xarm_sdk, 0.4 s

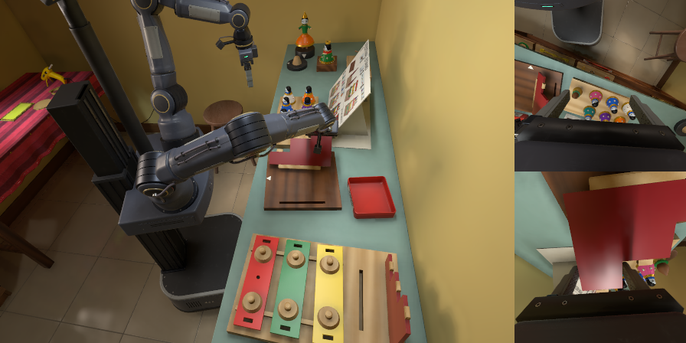R 616 19 920, 18 56 -81, -95 30 -1, 77. L 381 250 1081, 0 0 -100, 0 100 0, 110. Base. Camera 361 -833 1670, -1 69 -72, 99 -11 -12
right.set_servo_cartesian([615.9, 18.8, 919.5, -179.4, 35.9, -107.1])
right.set_gripper_position(598)
left.set_servo_cartesian([380.9, 249.7, 1081.3, -179.7, -0.1, 180.0])
left.set_gripper_position(850)
base.move(0.0, 0.0, 0.0)

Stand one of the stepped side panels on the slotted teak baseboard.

right.set_servo_cartesian([614.2, 16.2, 945.3, -179.9, 53.2, -105.2])
right.set_gripper_position(510)
left.set_servo_cartesian([380.8, 249.4, 1081.3, -179.8, -0.1, 180.0])
